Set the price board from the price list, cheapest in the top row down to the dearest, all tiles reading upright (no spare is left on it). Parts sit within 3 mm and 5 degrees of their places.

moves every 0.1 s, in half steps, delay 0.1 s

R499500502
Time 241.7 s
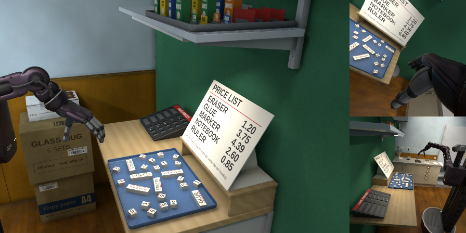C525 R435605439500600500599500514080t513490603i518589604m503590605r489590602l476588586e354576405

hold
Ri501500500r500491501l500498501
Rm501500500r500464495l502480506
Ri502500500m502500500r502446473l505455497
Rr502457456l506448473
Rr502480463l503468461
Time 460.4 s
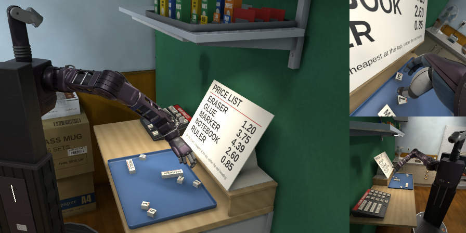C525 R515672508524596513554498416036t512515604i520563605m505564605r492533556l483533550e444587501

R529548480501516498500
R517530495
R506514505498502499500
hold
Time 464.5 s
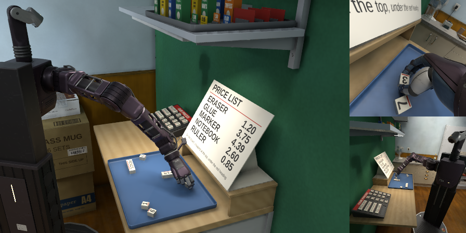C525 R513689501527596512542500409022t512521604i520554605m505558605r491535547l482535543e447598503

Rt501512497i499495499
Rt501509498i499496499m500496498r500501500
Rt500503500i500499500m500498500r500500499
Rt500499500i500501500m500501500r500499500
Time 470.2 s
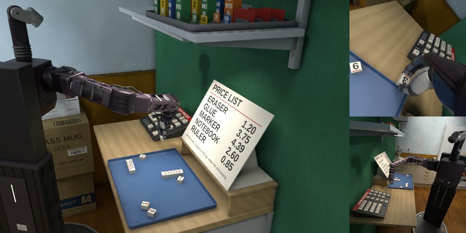C525 R484671573510598483452519585021t513522604i520555606m505555605r491535547l482535543e453604513

R461506587497408482500
R459504590497406482500
R457502589497408482500
R456498590497408482500
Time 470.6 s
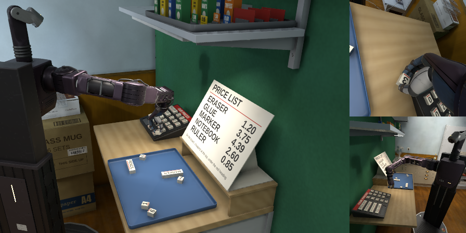C525 R479672588528596492416528547021t513522604i520555606m505555605r491535547l482535543e459602525

R453494593497408485500
R456498593497412485500
R463508588497424488500
R475522567499440492500
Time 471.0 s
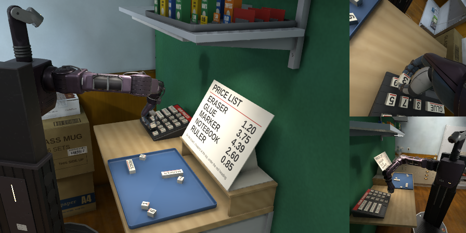C525 R471672607538592511408539490021t513522604i520555606m505556605r491535547l482535543e464600544

R489530540498462496500e500496561
R496526517500480497500
R499514507
hold
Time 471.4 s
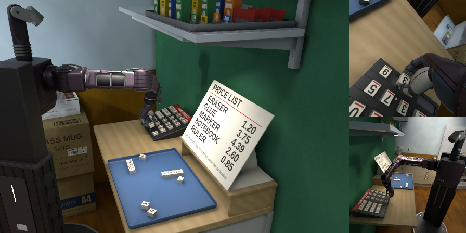C525 R469677615537591519415541468021t513522604i520555606m505556605r491535547l482535543e464600557

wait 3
R498498499
hold
R498498496
hold
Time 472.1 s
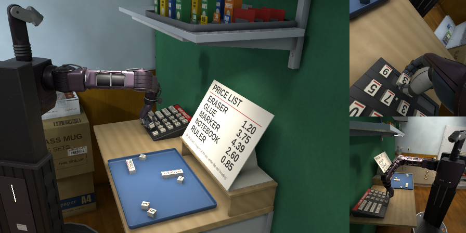C525 R469677615537591519415541468021t513522604i520555606m505556605r491535547l482535543e464600557

R498498499t502514497m499492497r500501499
hold
hold
R502512501
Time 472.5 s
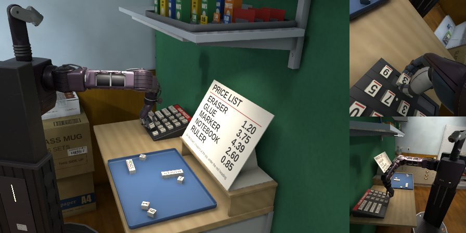C525 R469677614537591519415541468021t513521605i520555606m505555605r492536547l482535543e464600557

R503522502499500502500
R505526504
R503520502
R502516501
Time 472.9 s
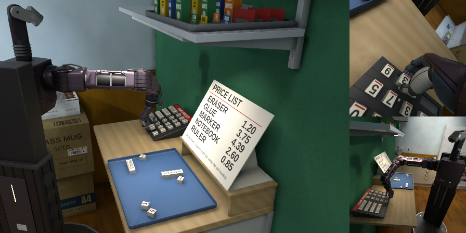C525 R470681615536591518414540468021t514521605i520555606m505555605r492536547l482535543e464601560

R501510498
R498506496497500500500
R497506495490502503500
R498506499477504507500
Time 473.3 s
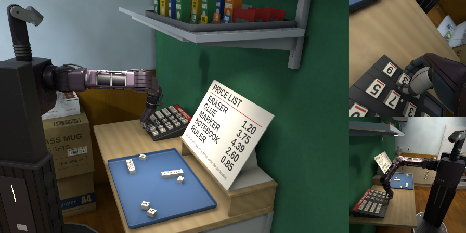C525 R470683615536592518414540468021t514521605i520555606m505555605r492536547l482535543e464602561

R502504507467506512500
R501502508474506510500
R499502507t501515496i500494498m500494498
hold
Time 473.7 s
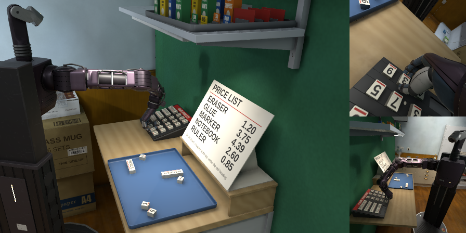C525 R471684615530595501411529465021t513521605i520555606m505555605r492536547l482535543e462603571

hold
Rt501511497i499495499m500496498
Rt500504499i499498499m500498499
Rt500499500i500501500m500501500
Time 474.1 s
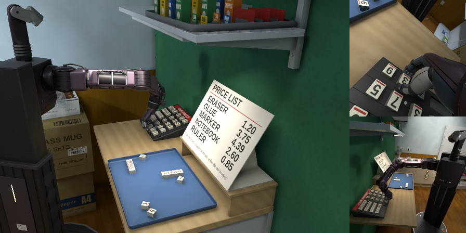C525 R471684615530595500411528465022t513520605i520555605m505555605r492536547l482535543e462604571

Rt500497500i500503500m500503500
Rt500496500i500505500m500505500
hold
hold
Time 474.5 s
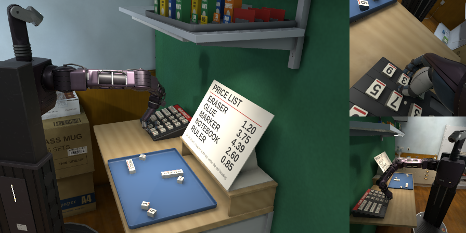C525 R471684615530595500411528465029t513517605i520559605m505558605r492536547l482535543e462604571

Rm500502501
R498496499m500502501
R494482498e502484497
R491464493500502500500e507480482
R488456467500512500500t500501500i500501500r500499502l500499502e512480446
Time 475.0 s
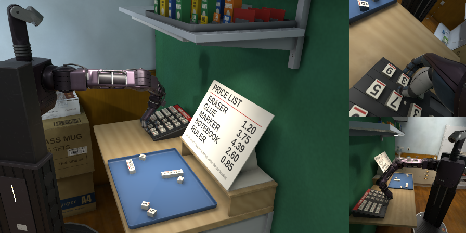C525 R470683615530595500411529465032t513516605i520560605m505561605r492536547l482535543e462603571

R490460436502528501500r500499503e516488410
R502474402503546502500t500502500r500498506l501498504
R517486380505558504500r500500504l500500503
R531490371505568507500r500500502l500500503
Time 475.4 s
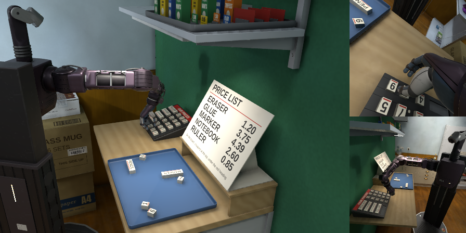C525 R470676601529596495405528486031t513517605i520561605m505561606r492534551l482534546e464600548

R543488373508572509500r500500502l500500502
R550486373508576509500e471490377
R553484376508576509500e466480396
R555486377508578506500r500500502l500500501
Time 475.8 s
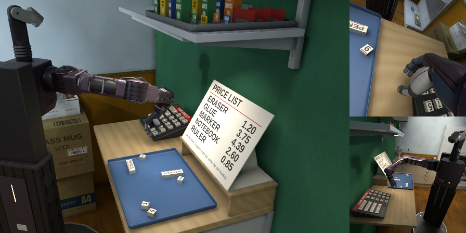C525 R478674576519597488409522535031t513518605i520561605m505561606r492534554l482534549e458599522

R554490374509578505500
R551498372509576505500
R547504371509574505500
R541512372507568503500l501499501
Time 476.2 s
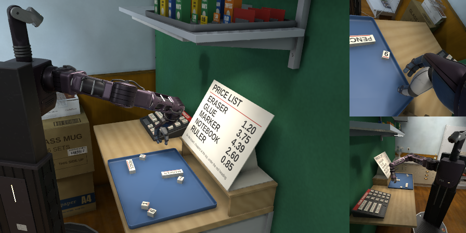C525 R487672554510599487434516574031t513518605i520561605m505561606r492534555l482534549e451599509

R537520373507562501500
R532528390504544501500
R524534409503528500500
R515536443500514500500
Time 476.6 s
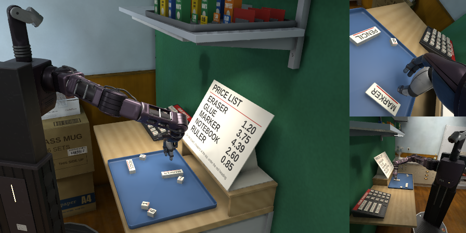C525 R495676529503599490470510595031t513518605i520561605m505561606r492534555l482533550e444603500

R508532471
R502520491
hold
hold
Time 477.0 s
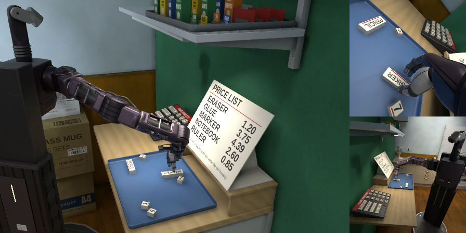C525 R497682520502600491476509597031t513518605i520561605m505561606r492534555l482533550e444609502

hold
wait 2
R499498504
hold
hold
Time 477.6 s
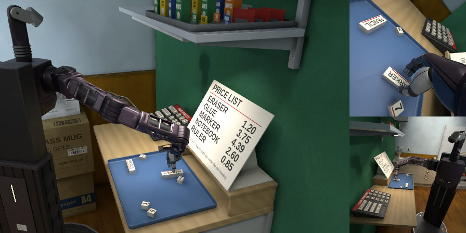C525 R497682520502600490475510596031t513518605i520561605m505561606r492534555l482533550e445609502

hold
R496512505
R496524505
R498530503
R499524502t500506500i500495500m500495500
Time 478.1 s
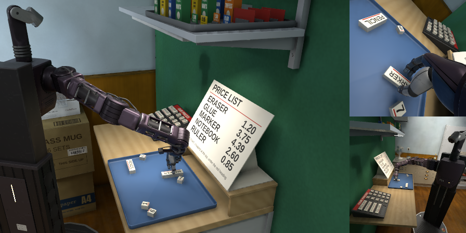C525 R497686521502600490475510596031t513518605i520561605m505561606r492534555l482533550e445612503

R498516503
R498508503i500495500m500494500
Rt500500499i500495500m500499500
Rt500505499i499498500m500498499
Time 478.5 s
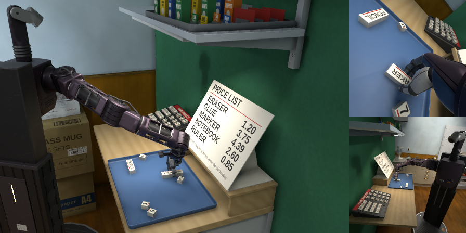C525 R497688521502600491476510596023t513521605i520557605m505557606r492534555l482533550e445614504

Rt501511497i499497499m500496498r500500498l500500498
Rt501516496i499495498m500494497
Rm500494498r500500498l501500498
R498490503i499494498m500493498r500500498l501500498
R498470503r500500498
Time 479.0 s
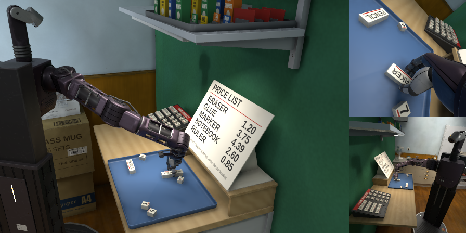C525 R497689521502600490475510596022t513522604i520557605m505557605r492534553l483533548e445614504

R495454519r500500498l500500498
R488448547
R483456586499494502500r500500498l500500498e510458500
R478472618498488503500e521462519
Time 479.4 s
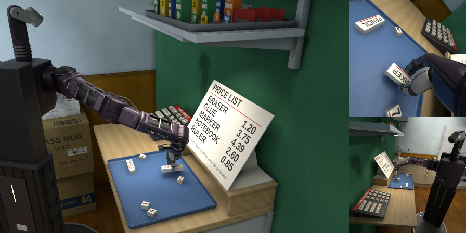C525 R497682524502599490475510596022t513522604i520557605m505556605r492534551l483533546e444608501

R473484640496476502500
R469488644493462499500r500500498l500501498
R465488643493450497500
R462486641492444494500
